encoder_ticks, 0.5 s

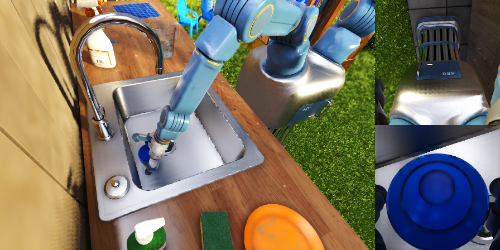R joints 64 49 -18 92 122 -7 6, 123 -698 76, -13 -35 -93, -94 35 0, 98, tips 0 -61 116, 15 60 117, -15 60 117. L joints -38 23 -4 106 -17 64 133, 379 -7 438, 0 0 -100, 0 -100 0, 115, tips 0 72 116, 15 -71 117, -15 -71 117. Torso joints 260. Camera 491 -760 687, -57 31 -76, 38 92 8
2773,2602,1849,3097,3436,1964,2120,98,0,-61,116,15,60,117,-15,60,117,1617,2308,2002,3256,1858,2771,3563,115,0,72,116,15,-71,117,-15,-71,117,260

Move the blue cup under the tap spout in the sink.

2772,2611,1843,3091,3434,1970,2125,98,0,-61,116,15,60,118,-15,60,118,1617,2308,2002,3255,1858,2771,3563,115,0,72,116,15,-71,117,-15,-71,117,260
